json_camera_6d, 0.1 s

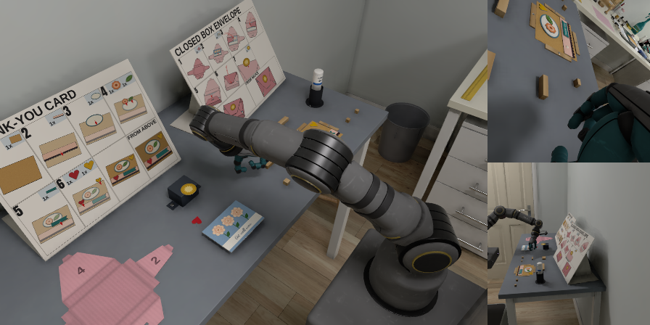R 20 22 1028, 0 73 69, 96 -19 20, 13, tips 14 21 91, 14 58 91, 5 37 62. Base. Camera 765, 0 -73 -69
{"arm": {"position": [0.020, 0.022, 1.028], "rotation": [-0.276, -0.661, 0.698, 0.961, -0.192, 0.198], "gripper": 0.013, "thumb": [0.014, 0.021, 0.091], "index": [0.014, 0.058, 0.091], "middle": [0.005, 0.037, 0.062]}, "base": [0.000, 0.000, 0.000]}

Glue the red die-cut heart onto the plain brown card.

{"arm": {"position": [-0.037, 0.062, 0.987], "rotation": [-0.383, -0.636, 0.670, 0.924, -0.266, 0.275], "gripper": 0.015, "thumb": [0.014, 0.020, 0.091], "index": [0.014, 0.059, 0.091], "middle": [0.005, 0.037, 0.063]}, "base": [0.000, 0.000, 0.000]}
